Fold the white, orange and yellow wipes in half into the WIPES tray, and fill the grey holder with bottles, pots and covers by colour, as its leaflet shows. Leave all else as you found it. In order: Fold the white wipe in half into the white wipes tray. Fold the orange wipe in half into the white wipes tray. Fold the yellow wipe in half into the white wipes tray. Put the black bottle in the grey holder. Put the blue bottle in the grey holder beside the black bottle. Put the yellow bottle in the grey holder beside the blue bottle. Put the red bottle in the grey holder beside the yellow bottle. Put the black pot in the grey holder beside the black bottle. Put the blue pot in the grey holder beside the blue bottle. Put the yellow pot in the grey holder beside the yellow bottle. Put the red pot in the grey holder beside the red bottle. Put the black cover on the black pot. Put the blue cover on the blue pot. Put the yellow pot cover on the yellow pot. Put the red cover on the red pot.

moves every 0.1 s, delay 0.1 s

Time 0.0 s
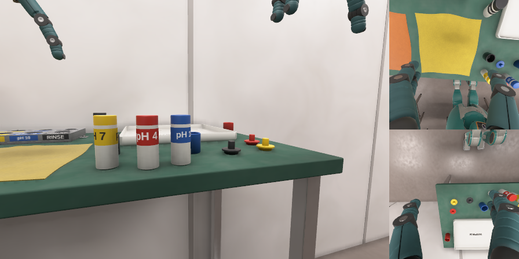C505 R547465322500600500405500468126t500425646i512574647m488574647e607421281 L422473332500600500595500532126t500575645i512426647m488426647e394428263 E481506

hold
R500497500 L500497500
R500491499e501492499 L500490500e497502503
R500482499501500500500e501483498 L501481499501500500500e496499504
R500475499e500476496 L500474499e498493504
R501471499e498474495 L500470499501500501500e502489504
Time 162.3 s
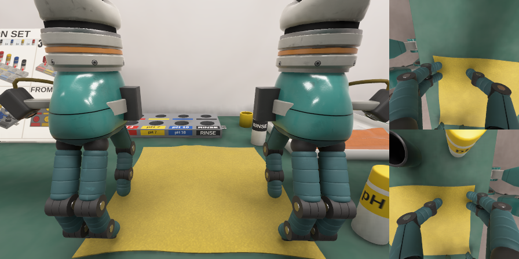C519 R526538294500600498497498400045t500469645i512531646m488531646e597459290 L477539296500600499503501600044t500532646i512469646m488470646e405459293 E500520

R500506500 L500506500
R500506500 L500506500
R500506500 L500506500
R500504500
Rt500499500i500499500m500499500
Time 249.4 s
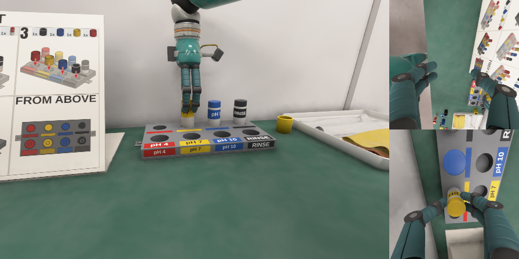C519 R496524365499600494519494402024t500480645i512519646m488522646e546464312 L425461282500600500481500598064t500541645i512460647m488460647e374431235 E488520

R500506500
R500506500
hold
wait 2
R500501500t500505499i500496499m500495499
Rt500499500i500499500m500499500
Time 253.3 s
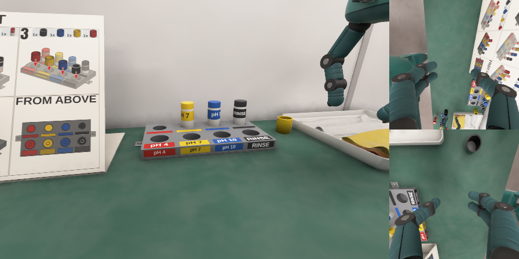C519 R551510307500600500520500402053t500464646i512534647m488535646e621448280 L425461282500600500481500598064t500541645i512460647m488460647e374432235 E488520

hold
hold
B497497500
B492491500
B486485500
B480479499
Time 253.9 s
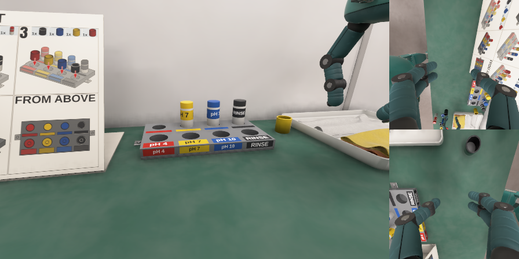C519 R551510307501600500520500402053t500464646i512534647m488535646e621448280 L425461282500600500481500598064t500541645i512460647m488460647e375431235 E488520

B476474499
B472470499
B469468499
B467466499
B467464499
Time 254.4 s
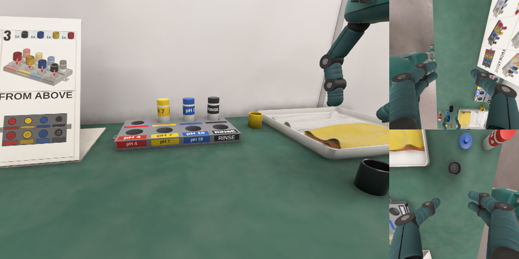C519 R551510307500600500520500402053t500464646i512534647m488535646e621448280 L425461282500600500481500598064t500541645i512460647m488460647e374431235 E488520

B467464499
B468466499
B470468499
B473472499
B477476500
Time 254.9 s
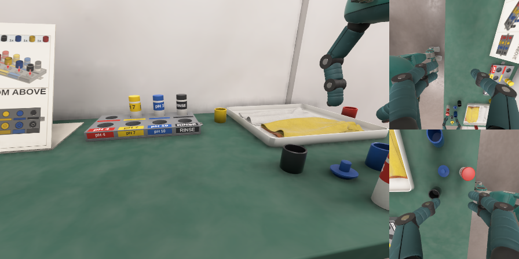C519 R551510307500600500520500402053t500464646i512534647m488535646e620448281 L425461282500600500481500598064t500541645i512460647m488460647e374432235 E488520

B482481500
B487486500
R499500501500500500500 B493492499
hold
hold
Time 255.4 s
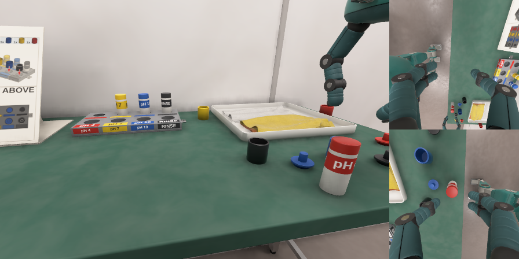C519 R551510307500600500520500402053t500464646i512534647m488535646e620448281 L425461282500600500481500598064t500541645i512460647m488460647e374432235 E488520

hold
hold
hold
hold
hold
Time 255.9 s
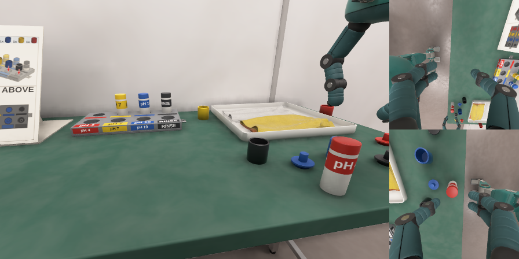C519 R551510307500600500520500402053t500464646i512534647m488535646e621448280 L425461282500600500481500598064t500541645i512460647m488460647e374432235 E488520

R498507502
R497513504
R496516504
R496515504
R498510502
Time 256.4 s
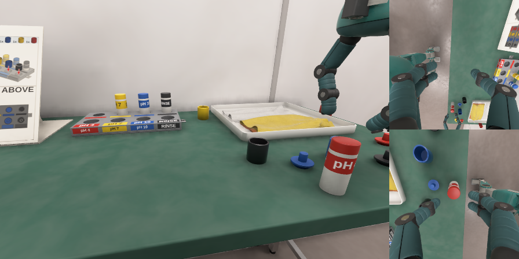C519 R550514308500600500520500402053t500464646i512534647m488535646e620450282 L425461282500600500481500598064t500541645i512460647m488460647e374431235 E488520

hold
hold
hold
R502507501
R504515501t500504500i500496500m500496500
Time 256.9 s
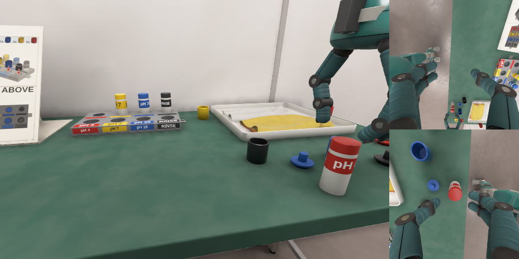C519 R550517309500600500520500402053t500464646i512534647m488535646e619451283 L425461282500600500481500598064t500541645i512460647m488460647e374432235 E488520

R503516500t500504499i500498500m500498500
R501512500t500503500i500497500m500497500
R500510500t500503500i500497500m500498500
R500510500t500507499i500494499m500494499
R500511500t500499500i500499500m500499500
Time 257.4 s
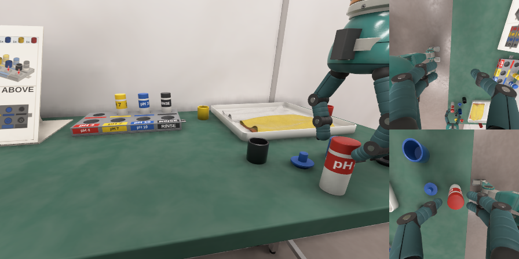C519 R551524309500600500520500402045t500469645i512531647m488531647e620454283 L425461282500600500481500598064t500541645i512460647m488460647e374431235 E488520

R500510500i500501500
R500506500
Rt500499500
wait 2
Rt500505500i500495500m500495500
hold
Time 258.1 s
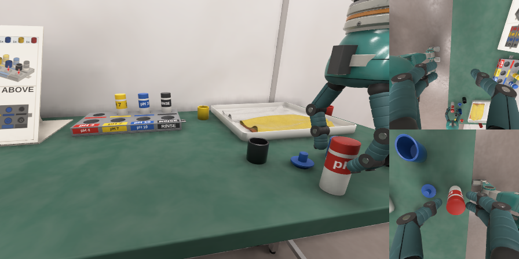C519 R551528309500600500520500402045t500468645i512530646m488530646e619455284 L425461282500600500481500598064t500541645i512460647m488460647e374431235 E488520

Rt500505500m500495500
Rt500505500i500496500m500495500
Rt500505500i500496500m500495500
Rt500505500i500496500m500495500
Rt500505500i500496500m500495500
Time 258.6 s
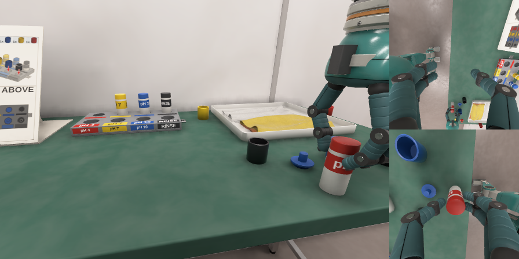C519 R551528309500600500520500402031t500476645i512524646m488523646e619455284 L425461282500600500481500598064t500541645i512460647m488460647e374431235 E488520

Rt500505500i500496500m500495500
Rt500501500i500499500m500499500
Rt500504498i500497499m500496498
Rt500509497i500494498m500493498
Rt500511496i500492497m500492497
hold
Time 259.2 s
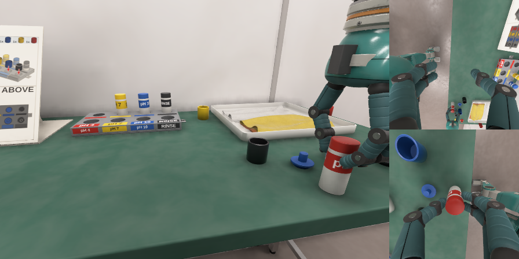C519 R551528309500600500520500402025t500479645i512521646m488520647e619455284 L425461282500600500481500598064t500541645i512460647m488460647e374432235 E488520

Rt500511496i500492498m500491497
hold
hold
R500489500
R499478501
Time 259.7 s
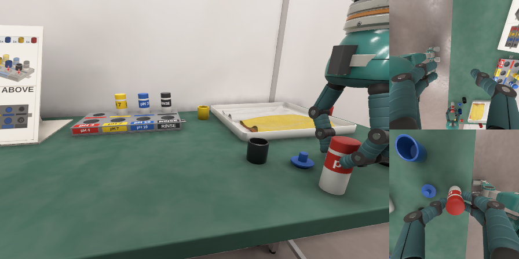C519 R551528309500600500520500402024t500480645i512521646m488520646e619455284 L425461282500600500481500598064t500541645i512460647m488460647e374431235 E488520

R499472503
R498472506
R494469514
R490469521e487491513
R485471529e481493518
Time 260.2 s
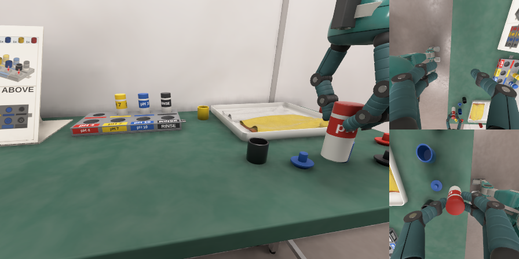C519 R549514312500600500520500402024t500480645i512521646m488520646e618451284 L425461282500600500481500598064t500541645i512460647m488460647e374432235 E488520

R480476533e477497522
R478485532
R476494530
R473500528
R470500527
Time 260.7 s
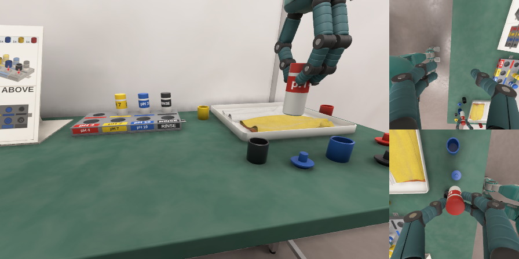C519 R539503328500600499520499402024t500480645i512521646m488520646e606450296 L425461282500600500481500598064t500541645i512460647m488460647e374431235 E488520

R467501525
R464502523
R461502521
R460503520
R460504518
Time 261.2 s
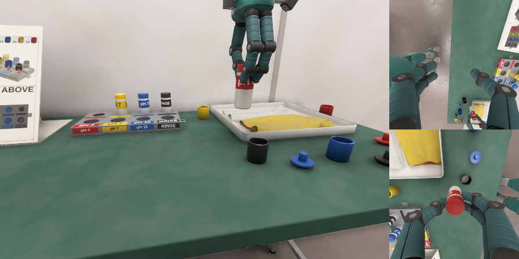C519 R521504342500600499520499402024t500480645i512521646m488520646e586453307 L425461282500600500481500598064t500541645i512460647m488460647e374431235 E488520

R460504516
R461504514
R463505512
R466505510
R471504508
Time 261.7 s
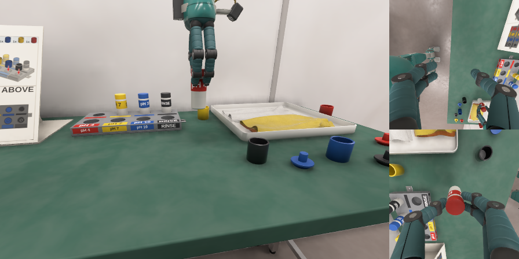C519 R500506350500600499520499402024t500480645i512521646m488520646e563455312 L425461282500600500481500598064t500541645i512460647m488460647e374431235 E488520

R483503505
hold
hold
hold
hold
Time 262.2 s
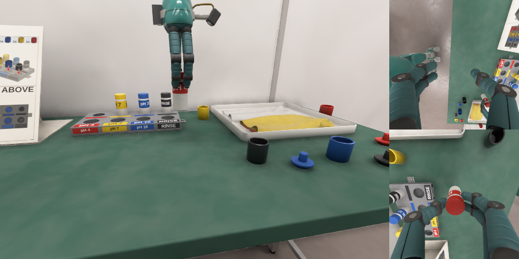C519 R492508353500600500520500402024t500480645i512521646m488520646e554456312 L425461282500600500481500598064t500541645i512460647m488460647e374431235 E488520

B502503500
B505507500
B509512500
B512518500
B515522500
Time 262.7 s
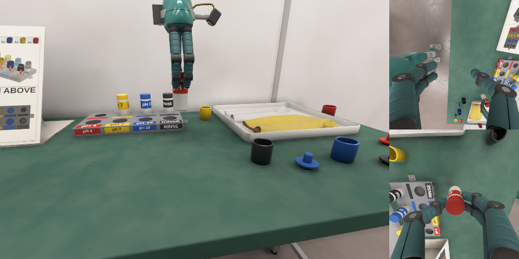C519 R492507353500600500520500402024t500480645i512521646m488520646e554456313 L425461282500600500481500598064t500541645i512460647m488460647e374432235 E488520

B518526500
B521530500
B523533500
B524534500
B525536500
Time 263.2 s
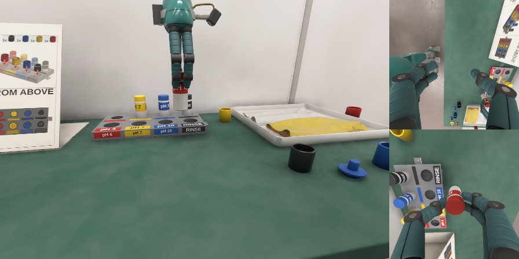C519 R492508353500600500520500402024t500480645i512521646m488520646e555456313 L425461282500600500481500598064t500541645i512460647m488460647e374431235 E488520

B526537499
B526537499
B526537500
B525536500
B523533500
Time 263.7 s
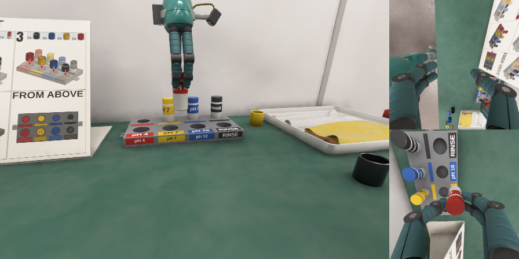C519 R492508353500600500520500402024t500480645i512521646m488520646e555456312 L425461282500600500481500598064t500541645i512460647m488460647e374431235 E488520

B521530500
B519527500
B517524500
B514519500
B510514500
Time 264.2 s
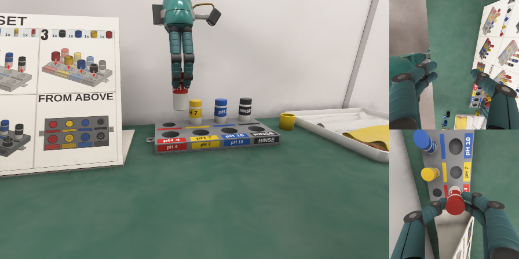C519 R492508353500600500520500402024t500480645i512521646m488520646e555456312 L425461282500600500481500598064t500541645i512460647m488460647e374431235 E488520

B506509500
B503504500
R501499499
hold
hold
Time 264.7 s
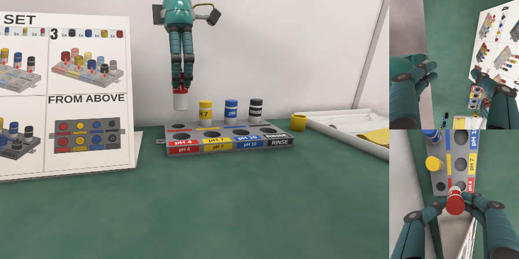C519 R492508353500600500520500402024t500480645i512521646m488520646e555456313 L425461282500600500481500598064t500541645i512460647m488460647e374431235 E488520

hold
hold
R498501508
R496502516
R494505521
